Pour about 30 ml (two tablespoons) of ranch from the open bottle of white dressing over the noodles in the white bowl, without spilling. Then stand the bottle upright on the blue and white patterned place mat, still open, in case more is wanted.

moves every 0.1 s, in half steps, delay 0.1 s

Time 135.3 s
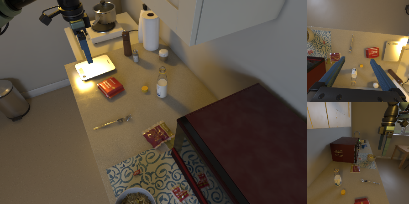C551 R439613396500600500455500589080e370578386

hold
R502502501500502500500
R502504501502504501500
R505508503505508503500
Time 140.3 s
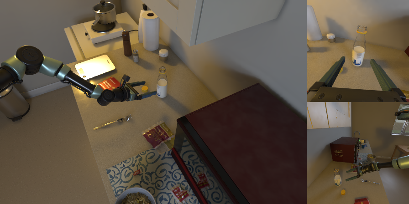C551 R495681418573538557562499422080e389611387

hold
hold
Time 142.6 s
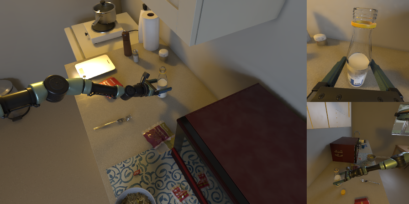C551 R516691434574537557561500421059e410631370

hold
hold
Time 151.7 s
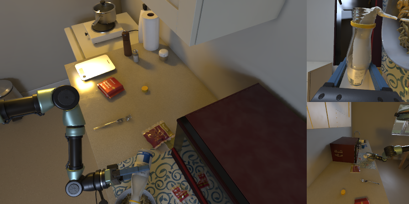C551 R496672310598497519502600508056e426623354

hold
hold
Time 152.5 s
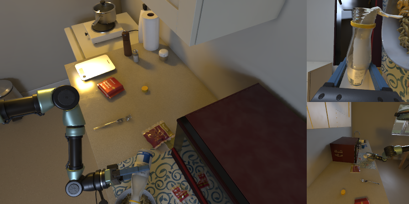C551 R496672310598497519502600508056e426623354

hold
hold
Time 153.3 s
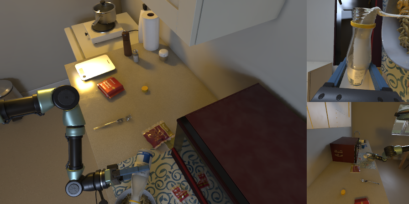C551 R496672310598497519502600508056e426623354

hold
hold
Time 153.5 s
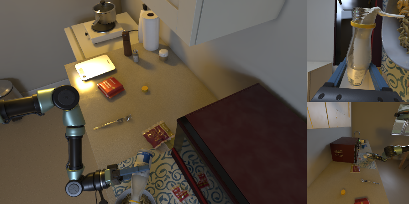C551 R496672310598497519502600508056e426623354

hold
hold
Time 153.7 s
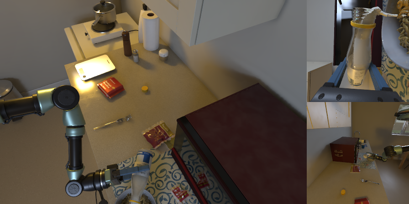C551 R496672310598497519502600508056e426623354

hold
hold
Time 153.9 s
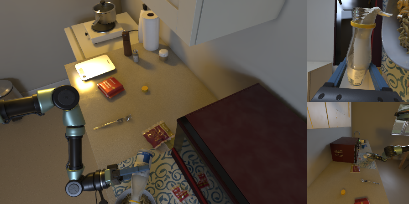C551 R496672310598497519502600508056e426623354

hold
hold
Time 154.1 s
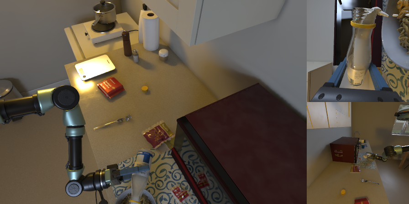C551 R496672310598497519502600508056e426623354

hold
hold
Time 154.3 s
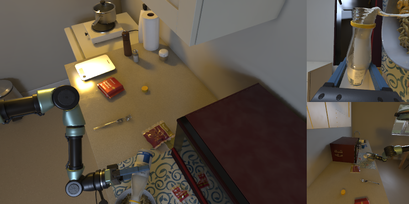C551 R496672310598497519502600508056e426623354

hold
hold
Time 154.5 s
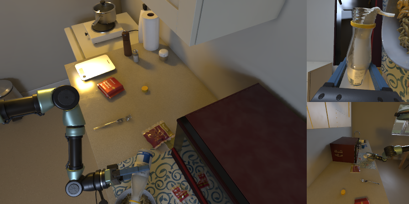C551 R496672310598497519502600508056e426623354

R498498499502500501500
hold
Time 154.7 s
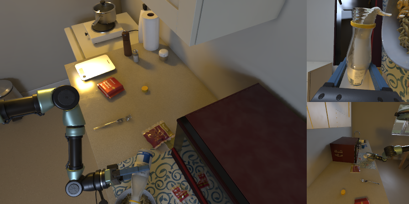C551 R496672310598497519502600508056e426623354

R498498499497500501500
R500498500492500502500
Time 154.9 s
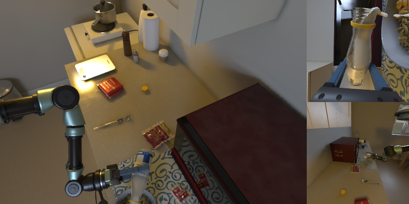C551 R496671310598497519501600509056e427623354

R499500502485500503500
R499498502477500503500
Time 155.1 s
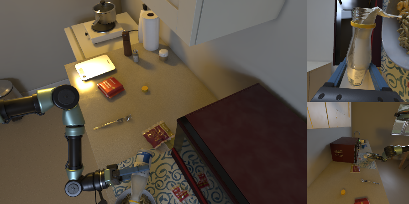C551 R496672310598498519501600506056e426623354

R500498500469500506500
R499496497466500508500
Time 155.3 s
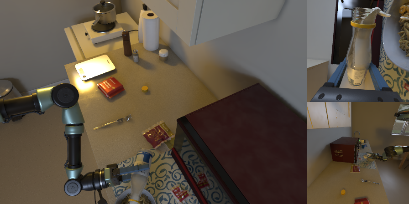C551 R496671311598502519499600495056e424623357

R498494499464500507500
R500494500465500505500
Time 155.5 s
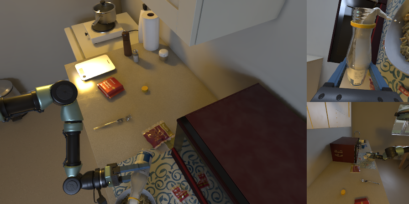C551 R496671310598507519496599484056e423623358

R500494500465500505500
R498494499462500506500
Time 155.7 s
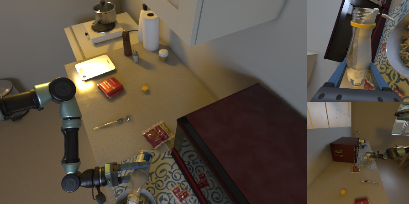C551 R496671310598512518494595471056e421623361

R499494497462500506500
R499494497464500507500
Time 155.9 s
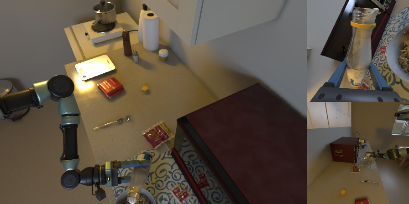C551 R496670310597518515491588454056e418623366

R499494497464500507500
R502494501465500505500
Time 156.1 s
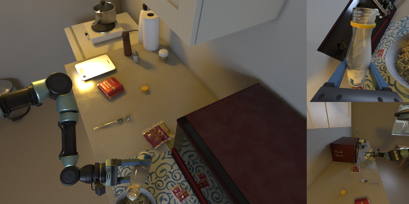C551 R496670310597523512489580442056e415624368

R509498505465502505500
R515502506464502507500e467510525
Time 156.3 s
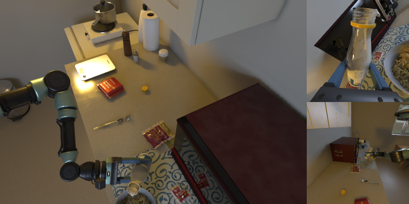C551 R496669310596525510488574433056e413624370

R518508508464504507500
R518512508464504507500
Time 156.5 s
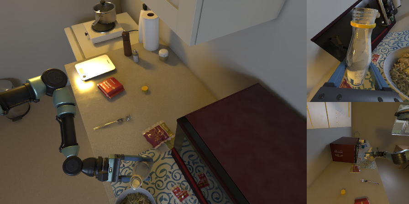C551 R498670310596529505485563424056e410625372

R518512508466506508500
R518512508466508508500
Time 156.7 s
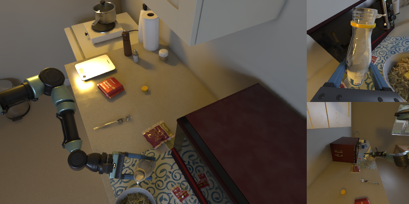C551 R500672311594533498481548414056e405626376

R518516508466508508500
R518518508466508508500
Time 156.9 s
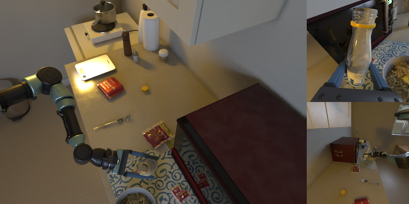C551 R502673312594534492478539410056e403627377

R517522507465510510500
R517526507466510511500
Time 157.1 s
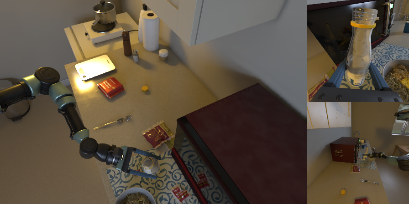C551 R504675313592536484474525407056e400628378

R517532507474512509500
R515540506480514507500
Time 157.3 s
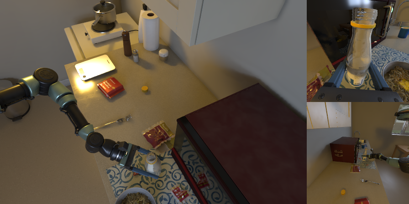C551 R506678314590537476470512405056e398630379

R510540503488512505500
R505536503496508503500
